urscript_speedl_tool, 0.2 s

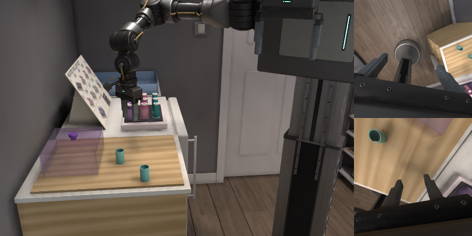R -182 481 1241, 0 100 0, -71 0 70, 49. L 240 142 767, 0 100 0, -85 0 53, 110. Base. Camera 622, 0 37 93, 100 0 0

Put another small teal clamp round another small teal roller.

speedl(in_tool([0.192, -0.132, 0.012, 0.00, 0.00, 0.00]), a=5) # right
rq_move(142) # right
speedl(in_tool([0.000, 0.000, 0.000, 0.00, 0.00, 0.00]), a=5) # left
rq_move(0) # left
set_base([0.000, 0.000, 0.00])
